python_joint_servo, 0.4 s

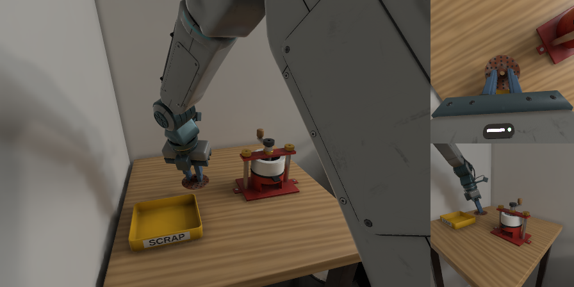R joints -14 32 3 100 -27 37 63, 627 112 75, 31 -16 -94, -44 -90 1, 21. Torso joints 454. Camera 93 159 407, 90 -18 -41, -22 -98 -4
arm.servo_j([-0.249, 0.554, 0.052, 1.741, -0.466, 0.640, 1.092])
arm.gripper.move(0.021)
torso.move(0.454)

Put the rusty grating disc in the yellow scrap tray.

arm.servo_j([-0.137, 0.428, 0.296, 1.971, -0.473, 0.464, 0.619])
arm.gripper.move(0.011)
